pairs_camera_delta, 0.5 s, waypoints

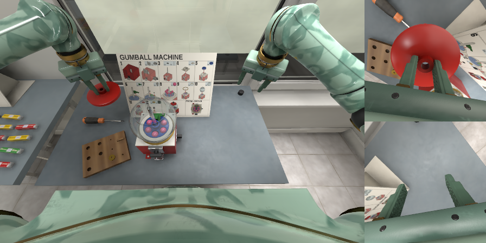R 264 -143 472, 9 34 94, 87 44 -24, 69. L -308 -122 462, -1 51 86, 87 -43 26, 27. Base. Head 0 60. Camera 557, 0 -50 -86

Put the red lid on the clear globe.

R: position x=+0 y=+0 z=+0 | L: position x=+146 y=+20 z=-125 rotation rx=-0.1 ry=+0.0 rz=+0.0 grip=-10 | base forward=+0 left=+0 turn_left=+0.0
